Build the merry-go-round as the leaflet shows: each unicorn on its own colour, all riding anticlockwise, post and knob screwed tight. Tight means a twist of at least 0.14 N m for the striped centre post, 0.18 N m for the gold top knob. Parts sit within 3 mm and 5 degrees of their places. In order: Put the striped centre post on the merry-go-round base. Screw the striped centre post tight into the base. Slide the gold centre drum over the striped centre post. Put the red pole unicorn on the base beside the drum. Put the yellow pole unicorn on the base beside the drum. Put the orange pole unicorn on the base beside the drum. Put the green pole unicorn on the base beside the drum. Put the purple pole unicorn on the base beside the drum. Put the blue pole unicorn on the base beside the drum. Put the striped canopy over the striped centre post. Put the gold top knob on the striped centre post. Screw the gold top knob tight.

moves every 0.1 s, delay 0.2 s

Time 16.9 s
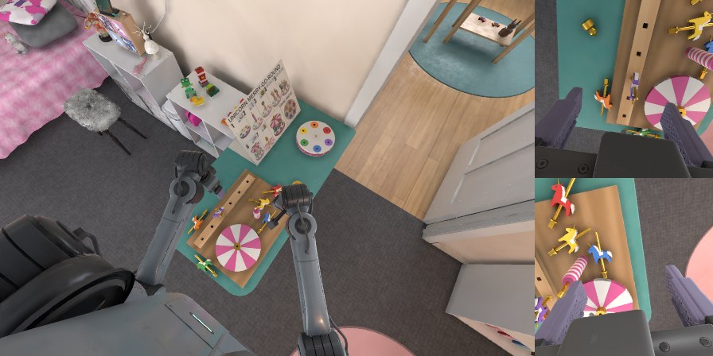C569 R517698295500600500582500443094e529647206 L445695318500600500582500443094e422649232 E535569

hold
B500500503
B501499510
B503498519
B505498528
B506497538
B507496546
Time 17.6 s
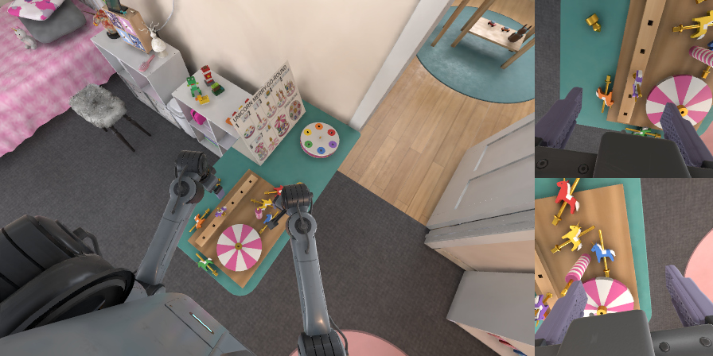C569 R517698295500600500582500443094e529647206 L445695318500600500582500443094e422649232 E535569

B508496554
B509495561
B510495567
B511494571
B512494575
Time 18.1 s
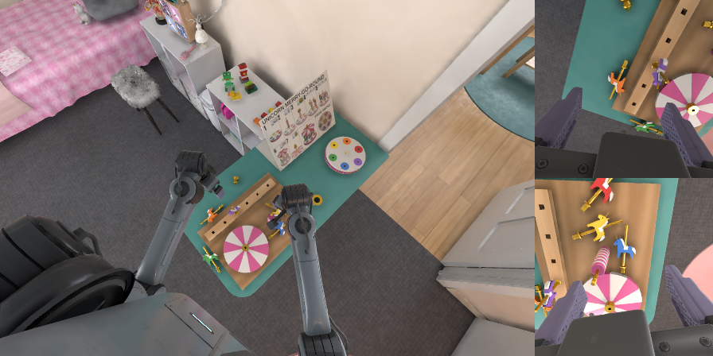C569 R517698295500600500582500443094e529647206 L445695318500600500582500443094e422649232 E535569

B512494578
B512494580
B512494580
B512494579
B512494577
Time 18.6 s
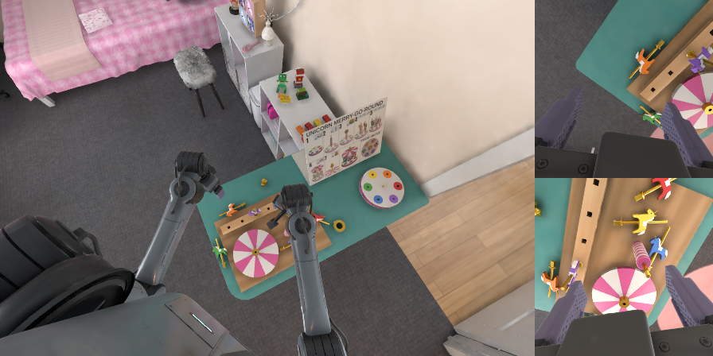C569 R517698295500600500582500443094e529647206 L445695318500600500582500443094e422649232 E535569

B512494574
B511495570
B510495564
B509496558
B508496551
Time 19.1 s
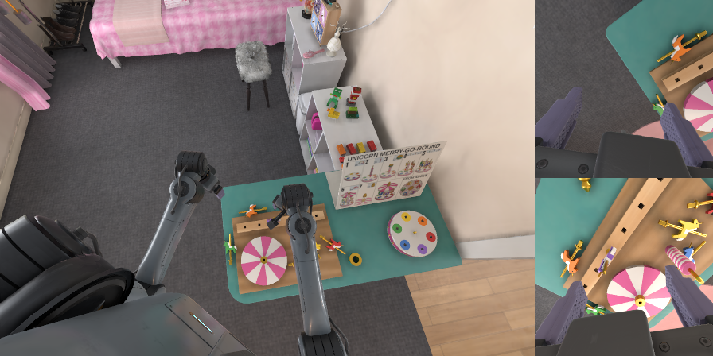C569 R517698296500600500582500443094e529647206 L445695318500600500582500443094e422649232 E535569

B506496543
B505497535
B504498526
B503499516
B501500507
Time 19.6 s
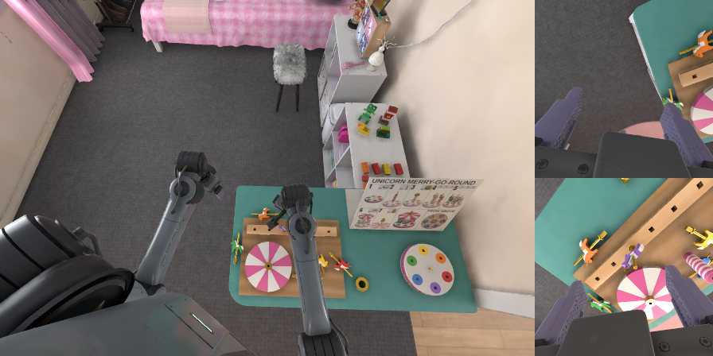C569 R517698296500600500582500443094e529647205 L445695318500600500582500443094e422649232 E535569

hold
hold
hold
hold
hold
R503498493502502500476
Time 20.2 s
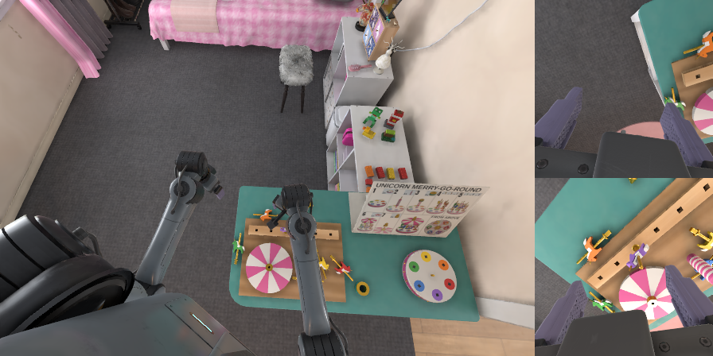C569 R517698295500600500582500443094e529647206 L445695318500600500582500443094e422649232 E535569

R507496485504504501500
R513493471507507501500
R517490462510510502500
R520493455509512502500
R520499453506513502500
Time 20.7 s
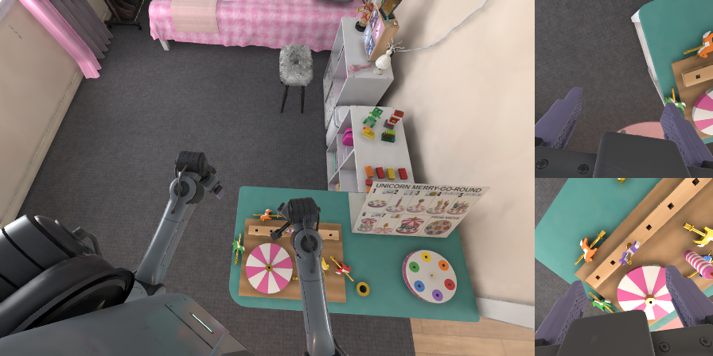C569 R524695282498599513574510434077e531651188 L445695318500600500582500443094e422649232 E535569

R520511453500513502500
R519522452494513501500
R517527454491513500500
R516527457490512499500
R512521468492509499500
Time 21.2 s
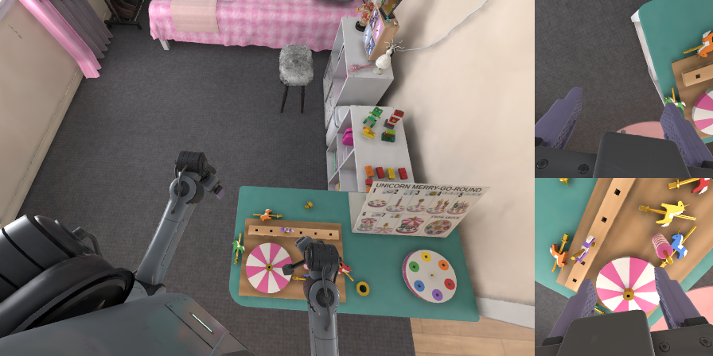C569 R533702258499600509557508418070e531650163 L445695318500600500582500443094e422649232 E535569

R507514480494505500500
R503507491497502500500
hold
hold
hold
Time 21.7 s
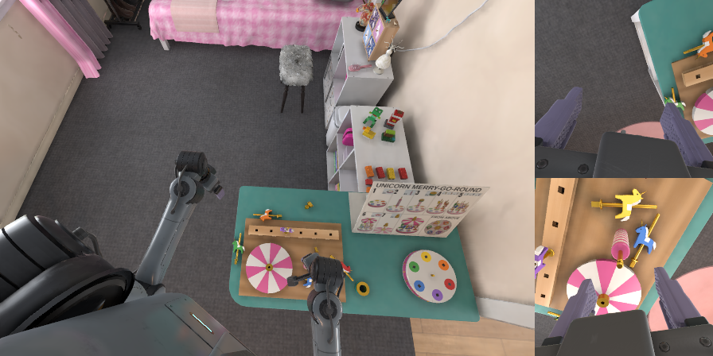C569 R537709248500600500550500413070e532648158 L445695318500600500582500443094e422649232 E535569

R502505501500503500476
R504511503500505500500
R507519505500507500500
R508525506500509500500
R506527504500507500500
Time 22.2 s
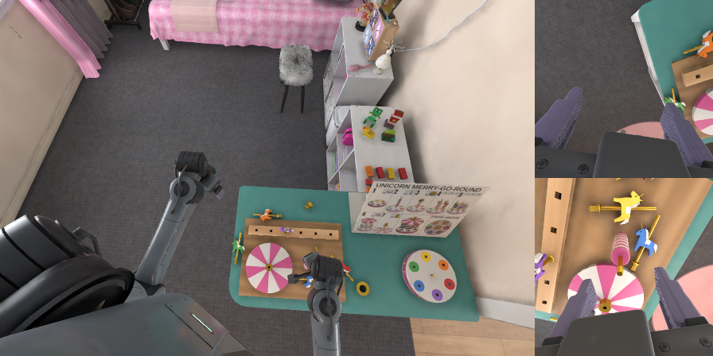C569 R539714250500600500543500410069e531649160 L445695318500600500582500443094e422649232 E535569

R503525502500504500500
R501522501
R501519501
R501514500
R500509500
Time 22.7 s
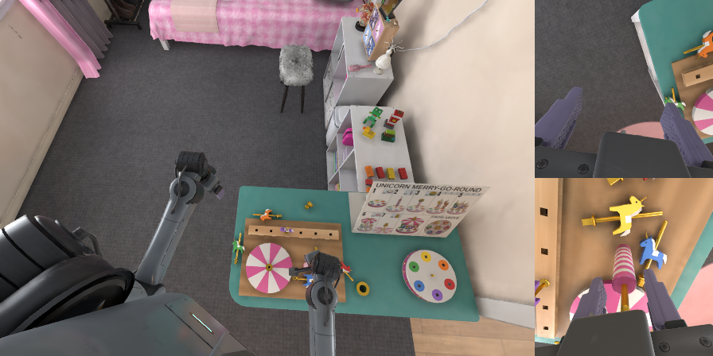C569 R541728251500600500537500407046e528650165 L445695318500600500582500443094e422649232 E535569

hold
hold
R500500500500500500460
R500500499500500500460
R500500500500500500460
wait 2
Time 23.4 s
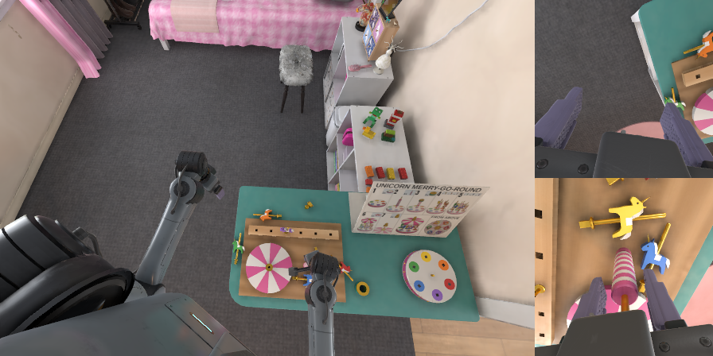C569 R541729251500600500537500407046e528650165 L445695318500600500582500443094e422649232 E535569

R500500500500500500465
hold
hold
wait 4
R500496500
R499491500
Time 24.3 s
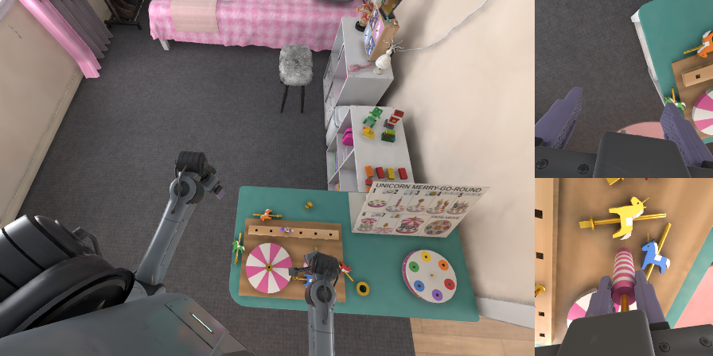C569 R541729251500600500537500407027e527650165 L445695318500600500582500443094e422649232 E535569

R500481500501500500500
R500470500
R501459500503501499500
R500451501504500499500
R500448500504500500500
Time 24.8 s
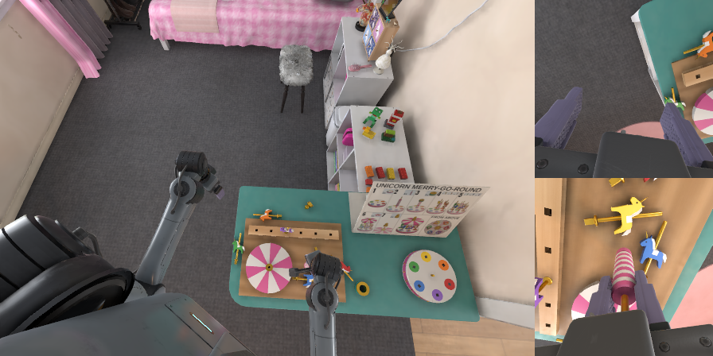C569 R540719251500600501537501407027e530649161 L445695318500600500582500443094e422649232 E535569

R502447500504500500500
R507451501504500499500
R515458502505500498500
R529471505506500497500
R541484506507500497500
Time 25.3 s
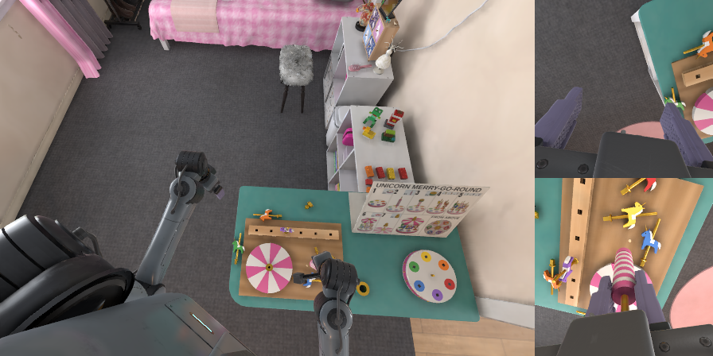C569 R543691251502599510536509407027e535648156 L445695318500600500582500443094e422649232 E535569

R547492508508500496500
R546496507507501496500
R537498504505501496500
R524499503504500497500
R512500501
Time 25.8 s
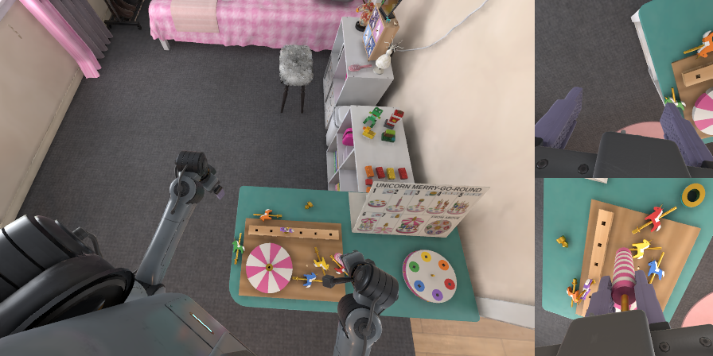C569 R565684255507597523537519409027e524649162 L445695318500600500582500443094e422649232 E535569

hold
hold
hold
R499502500 L500502500
R500506500e497506500 L500506500e500506500
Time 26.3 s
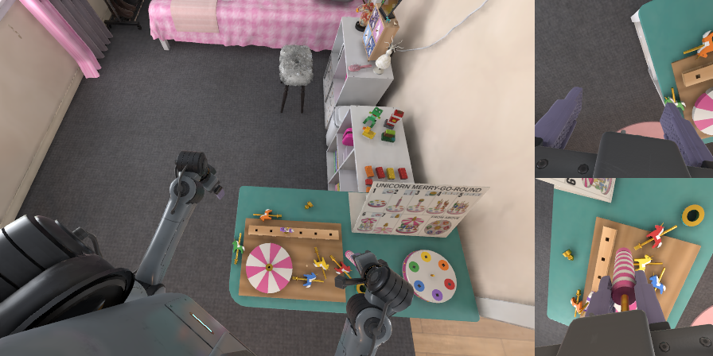C569 R569684255509596525537520409027e523649163 L445695318500600500582500443094e422649232 E535569

R500513500e498514501 L500513500e500514500
R500519500e499520500 L500519500e500520500
R500523500e498521500 L500524500e501521500
R500525500e498521500 L500525500e501521499
R500524500e499520500 L500523500e501521499
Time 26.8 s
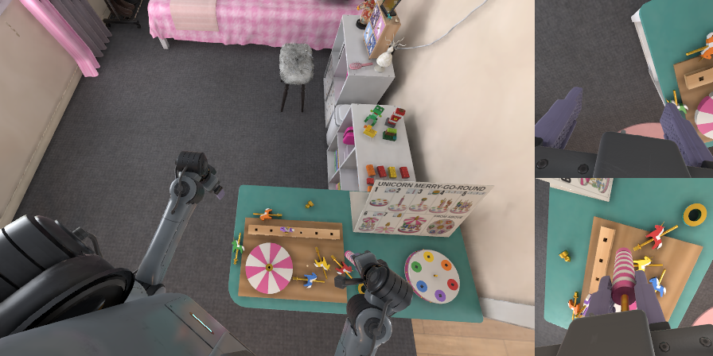C569 R569685255509596525537520409027e522649163 L445696318500600500582500443094e422649232 E535569

R500521500e500520499 L500521500e500520500
R500519500e500520500 L500520500e499520500
R500519500e500520500 L500520500e499520500
R500519500e500520500 L500520500e500520500
R500520500e500520500 L500520500e500520500
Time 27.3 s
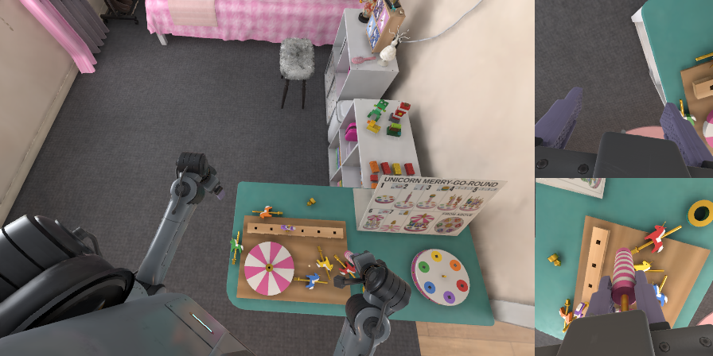C569 R569686255509596525537520409027e521649163 L445697318500600500582500443094e422649231 E535569

R500520500e500520500 L500520500e500520500
R500520500e500520500 L500519500e500520500
R500518500e501520500 L500518500e500520500
R500516500e502520500 L500516500e499520500
R500511500e503518500 L500512500e499518501
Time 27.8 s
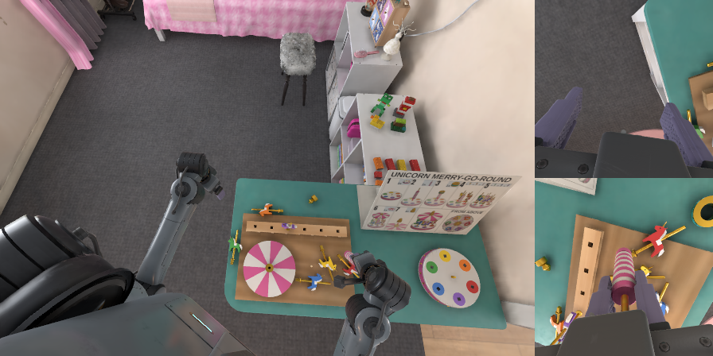C569 R569686255509596525537520409027e521650163 L445696318500600500582500443094e422650231 E535569

Re502510500
hold
hold
hold
R500501500
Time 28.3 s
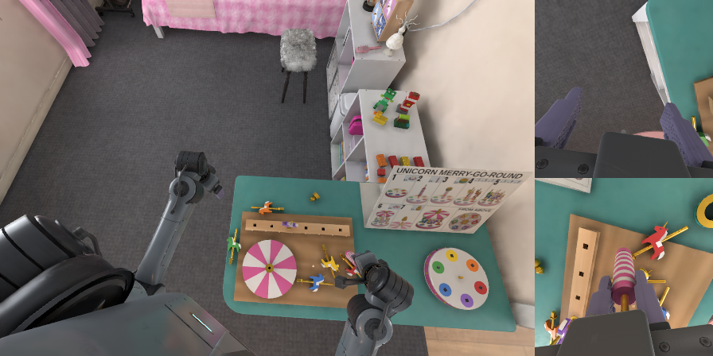C569 R569684255509596525537520409027e522649163 L445694318500600500582500443094e422649232 E535569

R502500500
R509500499499495498500
R518500498498487495500
R534499495496477491500
R547499493493468487500
